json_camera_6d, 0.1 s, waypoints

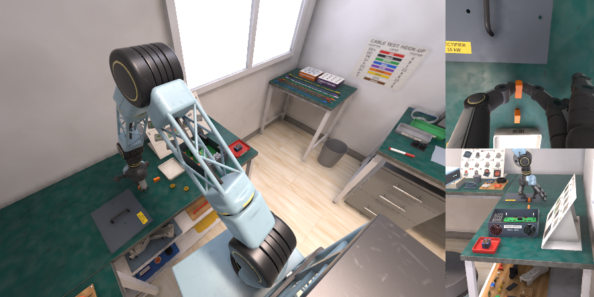R -443 200 932, -17 73 67, -71 -56 43, 8, tips 0 -19 175, 30 108 170, 0 12 177, -30 104 172. Camera 862, 0 -69 -73
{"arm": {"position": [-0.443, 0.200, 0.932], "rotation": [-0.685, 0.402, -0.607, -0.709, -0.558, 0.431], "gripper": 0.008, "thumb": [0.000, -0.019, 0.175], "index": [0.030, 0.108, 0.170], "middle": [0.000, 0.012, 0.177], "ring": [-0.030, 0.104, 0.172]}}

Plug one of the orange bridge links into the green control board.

{"arm": {"position": [-0.413, 0.147, 0.918], "rotation": [-0.693, 0.389, -0.608, -0.702, -0.559, 0.442], "gripper": 0.000, "thumb": [0.000, -0.007, 0.170], "index": [0.030, 0.108, 0.170], "middle": [0.000, -0.007, 0.168], "ring": [-0.030, 0.103, 0.173]}}
